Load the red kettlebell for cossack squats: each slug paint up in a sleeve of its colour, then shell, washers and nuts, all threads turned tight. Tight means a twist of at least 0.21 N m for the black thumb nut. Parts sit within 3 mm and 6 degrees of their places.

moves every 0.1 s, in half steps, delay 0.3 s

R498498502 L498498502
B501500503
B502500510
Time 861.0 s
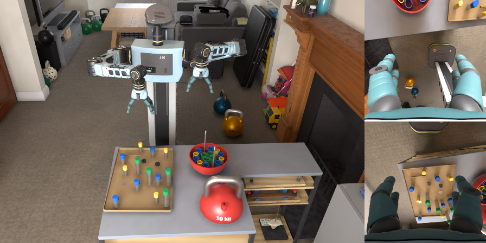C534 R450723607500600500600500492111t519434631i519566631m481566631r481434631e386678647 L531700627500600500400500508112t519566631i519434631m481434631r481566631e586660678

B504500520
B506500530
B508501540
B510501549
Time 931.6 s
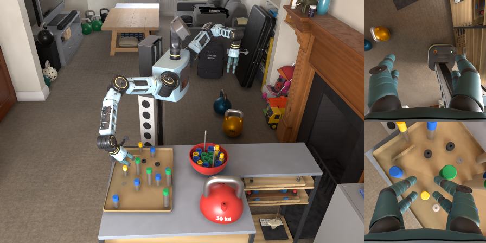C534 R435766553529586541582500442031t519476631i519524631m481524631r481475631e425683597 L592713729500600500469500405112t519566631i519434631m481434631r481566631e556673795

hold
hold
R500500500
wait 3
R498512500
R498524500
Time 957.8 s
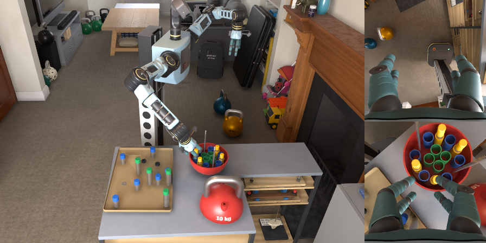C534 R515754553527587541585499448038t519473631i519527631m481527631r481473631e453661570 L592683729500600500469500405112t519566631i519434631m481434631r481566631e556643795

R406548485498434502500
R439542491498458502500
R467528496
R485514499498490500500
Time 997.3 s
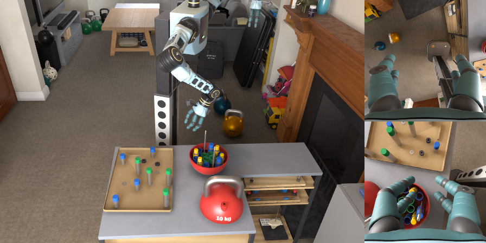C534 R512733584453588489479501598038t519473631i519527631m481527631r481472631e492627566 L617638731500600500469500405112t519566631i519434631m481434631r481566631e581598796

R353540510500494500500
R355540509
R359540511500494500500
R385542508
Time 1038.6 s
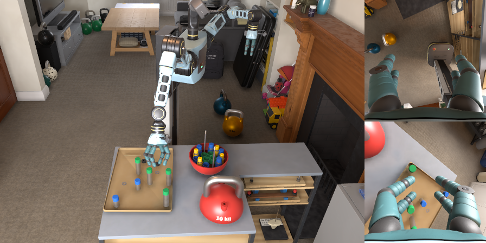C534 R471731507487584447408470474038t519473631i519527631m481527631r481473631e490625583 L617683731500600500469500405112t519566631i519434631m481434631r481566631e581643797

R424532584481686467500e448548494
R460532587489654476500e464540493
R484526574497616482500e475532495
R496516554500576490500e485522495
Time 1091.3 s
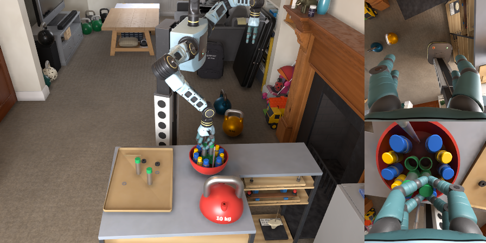C534 R537754570500600500403500475000t519499628i519510630m481506629r481494630e485642568 L617663731500600500469500405112t519566631i519434631m481434631r481566631e581623796

Rt500499500i500499500m500501500r500499500
Rt500497500i500503500m500503500r500497500
R498500502t500495500i500505500m500504500r500495500
Rt499491501i500507500m500506500r500494500
Rt499489503i500507500m500508501r500493501
Rt499489503i500502500m500508501r500496501
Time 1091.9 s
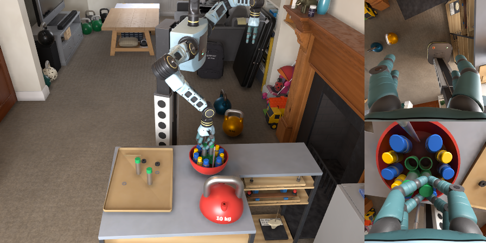C534 R537754570500600500403500475000t520496628i519512630m481508629r481492630e485642568 L617663731500600500469500405112t519566631i519434631m481434631r481566631e581623796

Rt499491503i500499501m500504502
Rt499492502m500501501r500499501
hold
R500486502i500499500
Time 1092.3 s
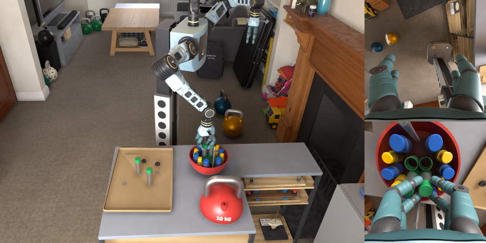C534 R537754570500600500403500475015t519487630i519518630m481514630r481486630e485642568 L617663731500600500469500405112t519566631i519434631m481434631r481566631e581623796

R500460502t500499500i500498499m500498499r500501499 L498500502
R485438495t501506498i500493497m500493497r500507497
R460428483t501511496i500487495m500487495r500513495
R429444469t500514495i500482493m500483493r500517493
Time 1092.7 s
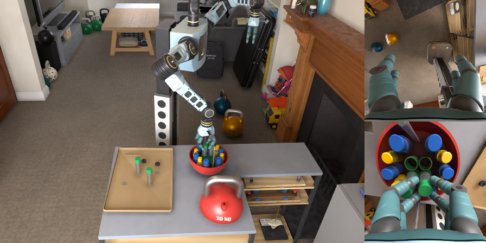C534 R537754570500600500403500475019t518480632i519516631m481516631r481485631e485642568 L617663731500600500469500405112t519566631i519434631m481434631r481566631e581623796

R404474453i500487494r500513494
R385504442t500495503i500510504m500509504r500491504e471454530
R376520436e476470523
R372526437m500509503r500491503e477482519
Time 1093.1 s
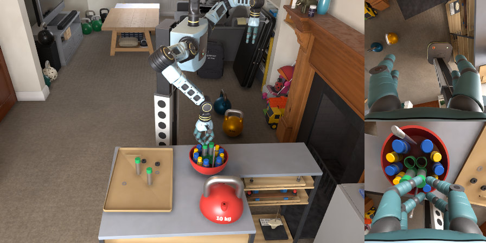C534 R532744568500600500403500475000t519489628i519505627m481507628r481494628e480632572 L617663731500600500469500405112t519566631i519434631m481434631r481566631e581623796

R370526437
R370526437
R370524437
R370524437
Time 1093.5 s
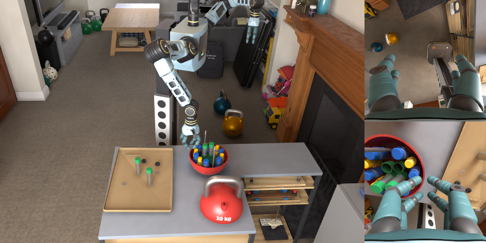C534 R511746557500600500403501475012t519485631i519514631m481514631r481486631e475626577 L617663731500600500469500405112t519566631i519434631m481434631r481566631e581623796

R370526437
R370526437
R370526437
R386530444
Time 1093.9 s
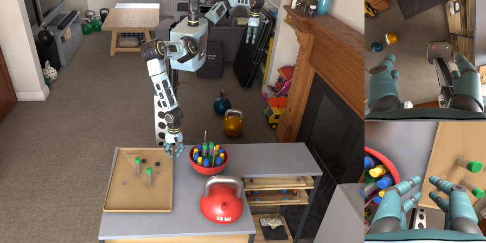C534 R493750548501600500403501475014t519485631i519515631m481515631r481485631e472628578 L617663731500600500469500405112t519566631i519434631m481434631r481566631e581623796

R413536458500496502500
R446532474
R473520487
hold
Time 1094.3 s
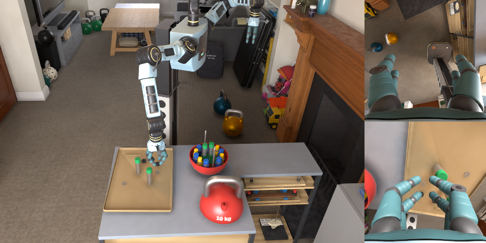C534 R473754538501600500403501475014t519484631i519515631m481516631r481485631e466636580 L617663731500600500469500405112t519566631i519434631m481434631r481566631e581623796

R496502501498500500500
hold
hold
hold
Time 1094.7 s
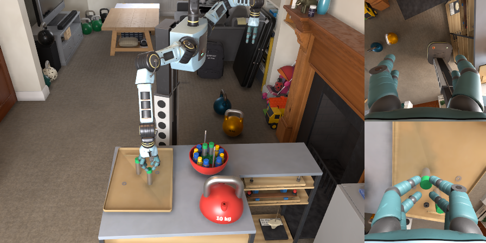C534 R466759534500600501404500474014t519484631i519515631m481516631r481485631e466641579 L617663731500600500469500405112t519566631i519434631m481434631r481566631e581623796

R498512502t500494500i500506500m500506500r500494500
R498524502
R498534502m500505500
R498536502
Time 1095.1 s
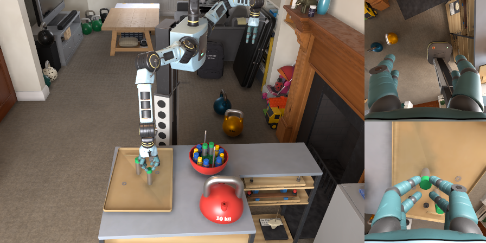C534 R466759534500600500404500474014t519484631i519515631m481516631r481485631e466641579 L617663731500600500469500405112t519566631i519434631m481434631r481566631e581623796

R498526500
hold
hold
hold
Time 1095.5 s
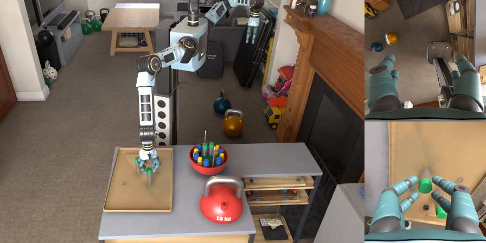C534 R466763534500600500403500474025t519479631i519520631m481521631r481479631e467645577 L617663731500600500469500405112t519566631i519434631m481434631r481566631e581623796

hold
Rt500516498i500489498m500491499r500509499
Rm500489499r500510499
Rt500515498i500489498r500510498
Rt500507499i500490498m500489498r500510498
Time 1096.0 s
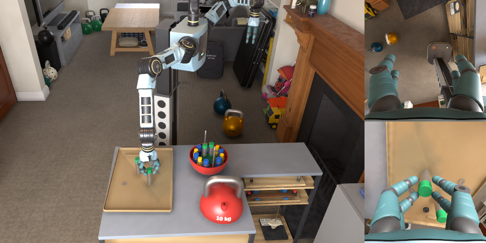C534 R466765534500600500404500474025t519479631i519521631m481521631r481479631e468647577 L617663731500600500469500405112t519566631i519434631m481434631r481566631e581623796

Rt500508498i500491498m500489497r500510497
Rt499508498i500492498m500488496r500510498
Rt499509497i500490497m500488495r500510498
Ri500492498m500487494r500510498
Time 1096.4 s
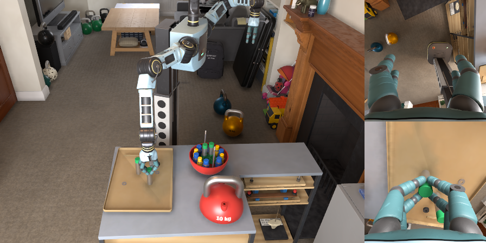C534 R466765534500600500404500474000t519494630i519510629m481511630r481489630e468647577 L617663731500600500469500405112t519566631i519434631m481434631r481566631e581623796

Rt499503499i500494498m500486493r500511496
Rt499501499r500514494
Rt499500498m500486493r500514493
hold
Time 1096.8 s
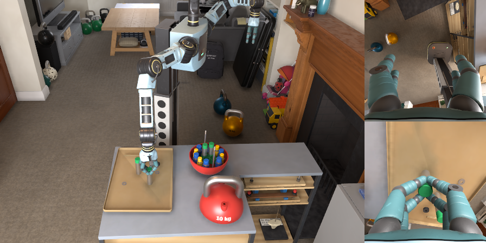C534 R466765534500600500404500474000t519496630i519508630m481507630r481493630e468647577 L617663731500600500469500405112t519566631i519434631m481434631r481566631e581623796

Rt499502498i500491495m500494497r500505496
Rt499504498i500488494m500491496
Rt499506497i500486493m500488494
R500494502t498508497i500486493m500486493r500509495
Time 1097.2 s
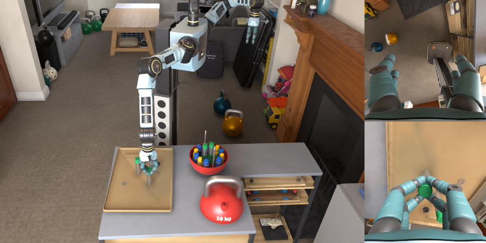C534 R466765534500600500404500474000t519494630i519507630m481506629r481494630e468647577 L617663731500600500469500405112t519566631i519434631m481434631r481566631e581623796

R501474504t498510496m500486492r500512493e486484511
R505452505t498512495r500514492
R529430515
R555426522t500503499i500497499m500498499r500506498
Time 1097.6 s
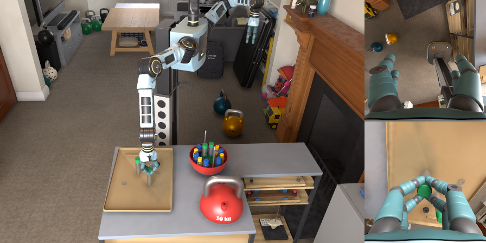C534 R466765534500600500404500474000t519494630i519506629m481505629r481492629e467646577 L617663731500600500469500405112t519566631i519434631m481434631r481566631e581623796

R555440522t500504498m500496498r500509497
R537462513t500505497i500496498m500494497r500511496
Rt499507496i500492495m500491495r500512495
Rt498508495i500489494m500488493r500513493
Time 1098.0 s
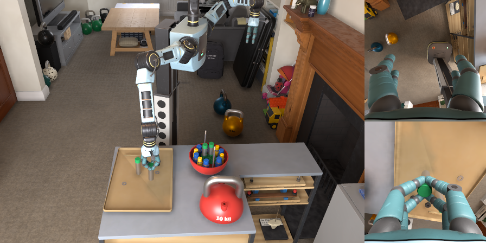C534 R471756536500600500404500474000t519494630i519507630m481506629r481493629e466636579 L617663731500600500469500405112t519566631i519434631m481434631r481566631e581623797

R498496502t498509495i500487493m500486493r500514493
hold
R520486510
R559470523
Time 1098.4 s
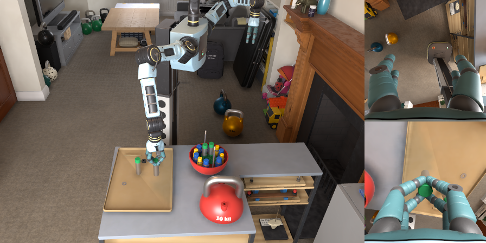C534 R474753537500600500404500474000t519495629i519507629m481506629r481494630e466635580 L617663730500600500469500405112t519566631i519434631m481434631r481566631e581623796

R597456537
R618448545
R625446547500502500500e530454498
R627446549
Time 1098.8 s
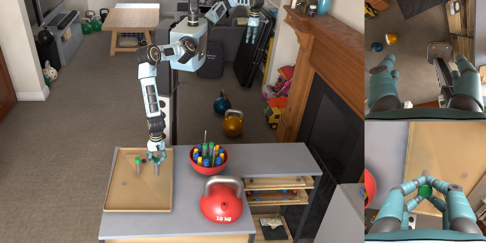C534 R477752538500600500404500474000t519495629i519507629m481506629r481494630e467633580 L617663731500600500469500405112t519566631i519434631m481434631r481566631e581623796

R627444547
R627444549
R627442547
R627444547
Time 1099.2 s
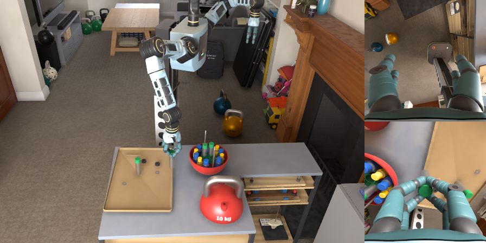C534 R496744545499600500403499474000t519495629i519507629m481506629r481494630e472625579 L617663731500600500469500405112t519566631i519434631m481434631r481566631e581623796

R627444547e516508487
R625444547t500501500i500495498m500496498r500504498
R625452547t500502500i500491497m500493497r500506496
R621470546t500503500i500488495m500490495r500507495
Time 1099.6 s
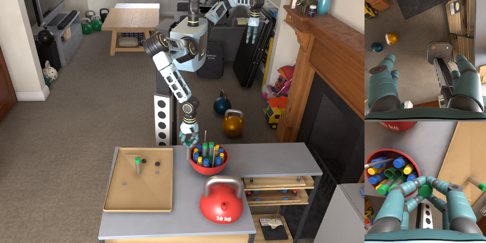C534 R517735552499600500403499475000t519495629i519507629m481506629r481494630e476621578 L617663731500600500469500405112t519566631i519434631m481434631r481566631e581623796

R606504541t499506499i500487494m500487494r500509495
R579542530t498508498i500486493m500486493r500512494
R548568519t498509497m500486493r500514493
R522576510
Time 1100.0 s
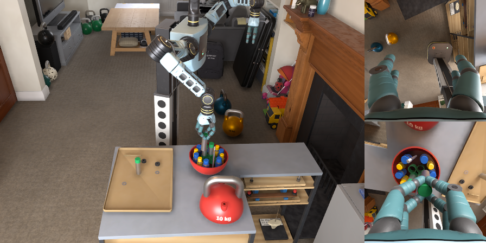C534 R539728560499600500403499475000t519493631i519506630m481506629r481493629e481628573 L617663731500600500469500405112t519566631i519434631m481434631r481566631e581623797

R505566507t500503496i500495496m500497498r500507497
R499544504t500505494i500493495m500495497r500511495
Rt499504494i500491495m500493496r500513494
R498506502t499507493i500488493m500490494
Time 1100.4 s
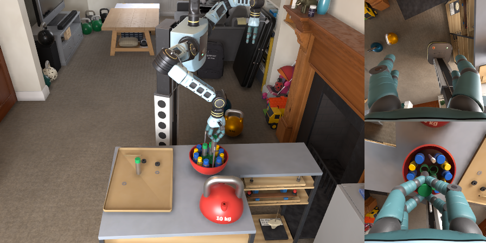C534 R548737563499600500403499475000t519494631i519506630m481505629r481493629e486637568 L617663731500600500469500405112t519566631i519434631m481434631r481566631e581623797

Rt498509494i500487493m500487493r500514492
R498498502t498512496i500487493m500486493
hold
Ri500497499m500496498r500504498
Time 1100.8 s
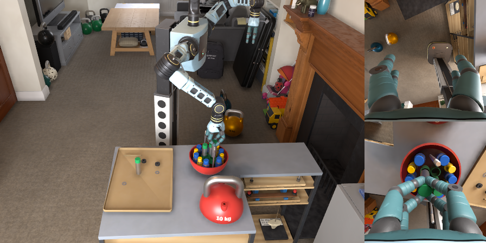C534 R548743563500600500403500475000t519493628i519506629m481506629r481494629e488641567 L617663731500600500469500405112t519566631i519434631m481434631r481566631e581623797

Ri500495499m500493497r500506497
Ri500496499m500490496r500509496
Rm500488495r500511494
R498498500m500487494r500513493
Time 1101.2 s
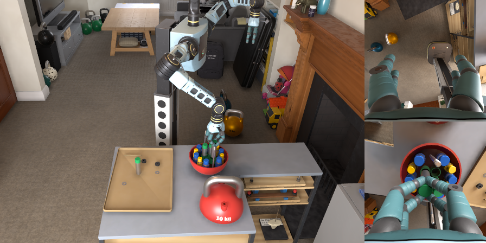C534 R548743563500600500403500475000t518496629i519508629m481507629r481494629e488641567 L617663731500600500469500405112t519566631i519434631m481434631r481566631e581623797

R498502500m500486493r500514492
R498504502
R498502502
hold
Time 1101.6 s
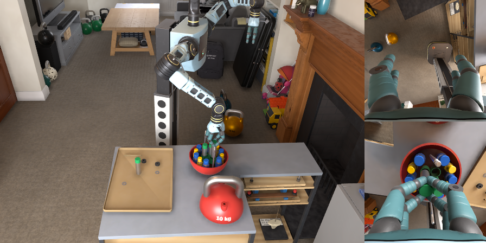C534 R548743563500600500403500475000t518496629i519509630m481507630r481495629e488641567 L617663731500600500469500405112t519566631i519434631m481434631r481566631e581623797

R498498502
hold
hold
hold
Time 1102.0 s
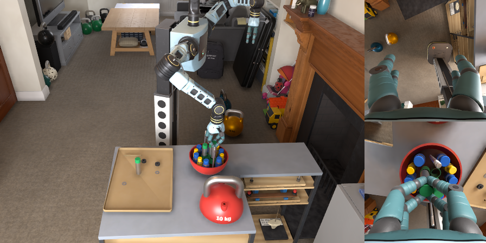C534 R548744563500600500403500475000t518496629i519509630m481507630r481495629e488642567 L617663731500600500469500405112t519566631i519434631m481434631r481566631e581623797

R498500502
R496504503
R496508503
R498512502
R500512502
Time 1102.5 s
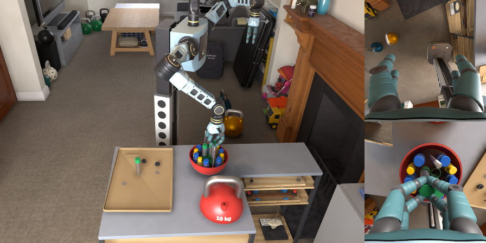C534 R548745563500600500403500475000t518496629i519509630m481507630r481495629e488642567 L617663731500600500469500405112t519566631i519434631m481434631r481566631e581623797

R502512500
R502514500
R502518500
R502524502
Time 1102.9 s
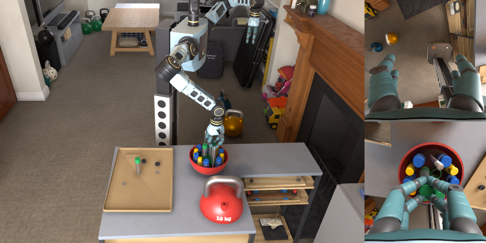C534 R548748563500600500403500475000t518496629i519509630m481507630r481495629e489644567 L617663731500600500469500405112t519566631i519434631m481434631r481566631e581623797

R500528500
R500522502
hold
hold
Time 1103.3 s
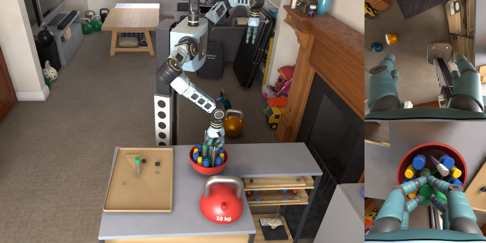C534 R548751562500600500403500475000t518496629i519509630m481507630r481495629e490646566 L617663731500600500469500405112t519566631i519434631m481434631r481566631e581623797

hold
hold
hold
R498500500t499505498i500497499m500498499r500501500
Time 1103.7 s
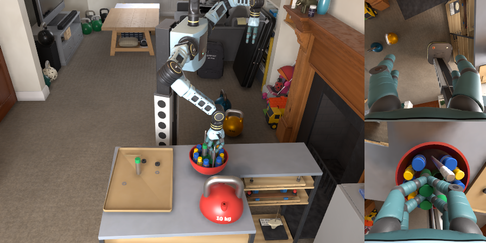C534 R548753563500600500403500475000t518497629i519509630m481507630r481495629e490649566 L617663731500600500469500405112t519566631i519434631m481434631r481566631e581623797

Rt500499500i500499500m500499500r500499500
Rt500497500i500503500m500503500r500497500
R498496500t500495500i500505500m500504500r500496500
R498476500t500488500i500512500m500512500r500489500
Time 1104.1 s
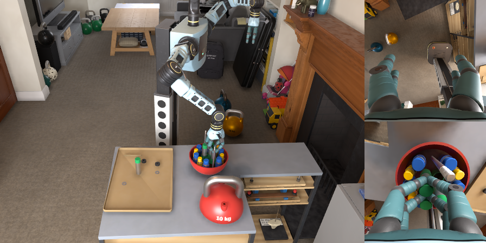C534 R548753563500600500403500475000t519496629i519509630m481508630r481494629e490649566 L617663731500600500469500405112t519566631i519434631m481434631r481566631e581623797

R496450501t500484501i500514500m500515501r500485501
R473430499t500486502i500509501m500514501r500486502
R447428498t500494502i500503501m500508501r500493502
R411452494t500499501m500501501r500498501
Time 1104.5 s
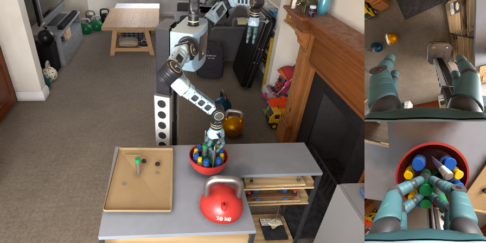C534 R548751562500600500403500475017t519485629i519518630m481517630r481485630e490646566 L617663731500600500469500405112t519566631i519434631m481434631r481566631e581623797

R384482492i500499500m500498500
R368506489m500497500r500501500e471430532
R361518488e475444529
R359520488e479458526
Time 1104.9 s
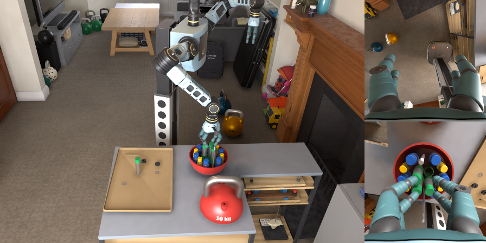C534 R537742561500600500403500474026t519479631i519521631m481523631r481478631e485632570 L617663731500600500469500405112t519566631i519434631m481434631r481566631e581623797

R359522488
R359520488
R359520488
R359520488
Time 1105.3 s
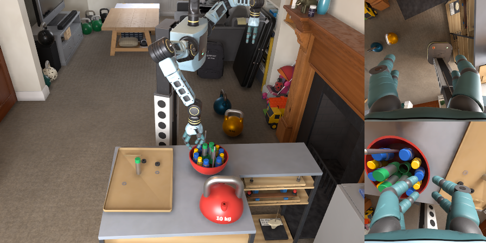C534 R515745559501600500403501475026t519479631i519521631m481521631r481479631e481623575 L617663731500600500469500405112t519566631i519434631m481434631r481566631e581623797

R359520486
R359520486
R359520486
R359520488
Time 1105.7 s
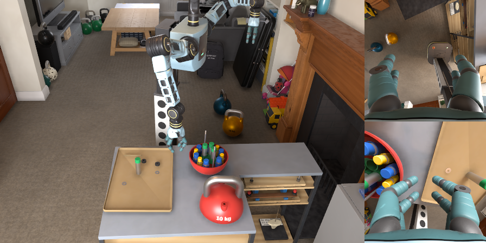C534 R496748558501600500403501475026t519479631i519521631m481521631r481479631e478622577 L617663731500600500469500405112t519566631i519434631m481434631r481566631e581623796

R357520489
R358522490500498502500e419548556
R364524491
R391530496
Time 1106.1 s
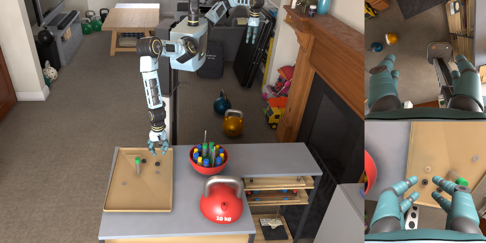C534 R471752555501600500403501475026t519479631i519521631m481521631r481479631e465627584 L617663731500600500469500405112t519566631i519434631m481434631r481566631e581623796

R422534499
R457526500
hold
hold
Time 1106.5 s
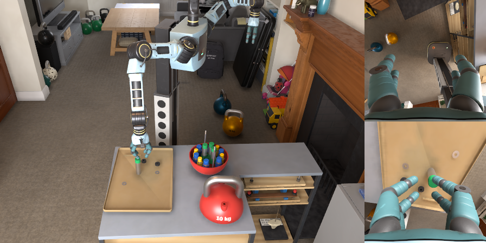C534 R453756553500600500403500474026t519479631i519521631m481521631r481479631e456633591 L617663731500600500469500405112t519566631i519434631m481434631r481566631e581623796

R500500500
hold
hold
hold
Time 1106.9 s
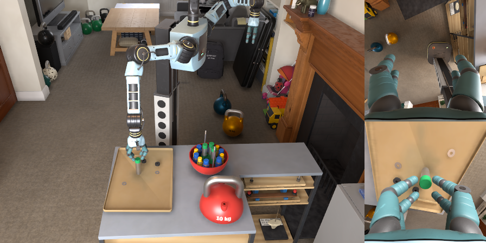C534 R449759553500600500403500474026t519479631i519521631m481521631r481479631e454638592 L617663731500600500469500405112t519566631i519434631m481434631r481566631e581623796

hold
R500500500
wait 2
R500512500
R500524500
R500534500
R500536498
R500526500
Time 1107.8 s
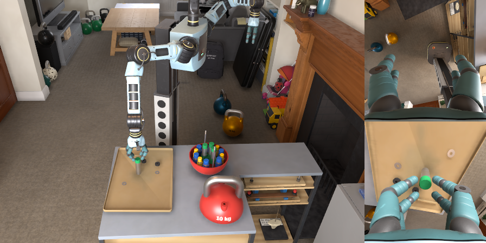C534 R449759553500600500403500474026t519479631i519521631m481521631r481479631e454638591 L617663731500600500469500405112t519566631i519434631m481434631r481566631e581623796

hold
hold
hold
hold
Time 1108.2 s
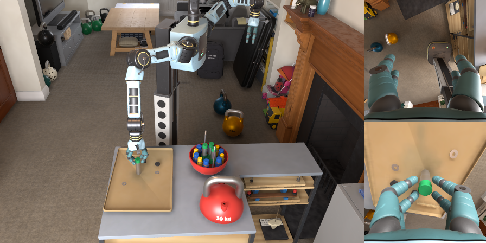C534 R449765553500600500403500474026t519479631i519521631m481521631r481479631e454643590 L617663731500600500469500405112t519566631i519434631m481434631r481566631e581623796

Rt500515499i500490499m500489499r500511499
hold
Rt500515498i500490498m500489498r500511498
Ri500489498m500489498r500511498
Rt500505499i500490498m500489497r500509498
